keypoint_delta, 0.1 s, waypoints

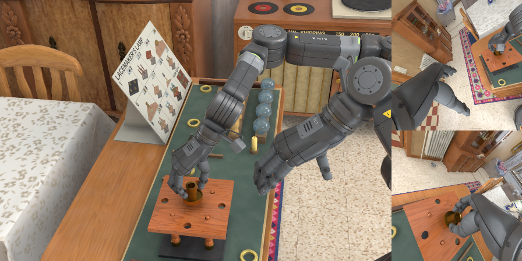R -56 802 801, 1 100 1, -92 2 -40, 31, tips 15 24 124, 24 70 126, 7 70 125, -10 40 66, -21 39 59. L 140 562 579, 0 100 0, 100 0 4, 96, tips 15 12 123, 21 -106 124, 4 -106 125, -13 -107 122, -28 -104 102. Base. Camera 994, -4 61 79, 100 6 0

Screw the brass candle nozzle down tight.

R499499501496500513503500484t500500500i500500500m500500500r500500499l500500499 L499500499501500500501500500 B500500500
